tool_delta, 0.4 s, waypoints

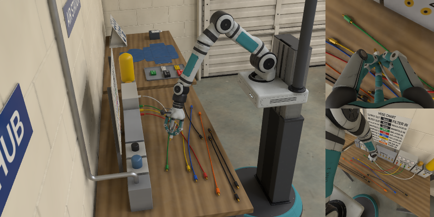R 0 1025 1535, -24 92 -31, 28 37 88, 6, tips 0 -11 141, 10 -4 142, 8 6 142, -9 7 142, -11 -5 142. Base. Camera 1118, -3 49 87, 100 5 0

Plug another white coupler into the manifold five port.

R547569475485545533508t500517487i470511473m479476474r521478474l530512474 B500500500
